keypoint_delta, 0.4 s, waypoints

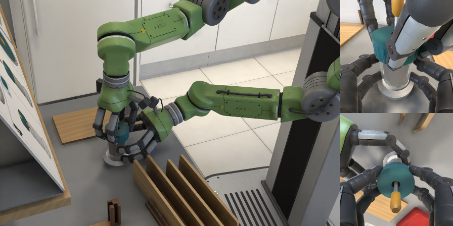R -83 770 874, 0 100 0, -49 0 -87, 41, tips 20 -29 146, 18 28 146, -18 28 146, -18 -30 146. L -79 821 877, -83 29 -47, -49 0 87, 43, tips 19 29 146, 18 -30 146, -18 -31 146, -18 29 146. Camera 865, 4 63 78, 100 -6 0

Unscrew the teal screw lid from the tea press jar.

R500498500451500489549500511t499528489i500463483m500461483r500540482 L501500501507500487492501513t500474490i500539483m500539483r500462484
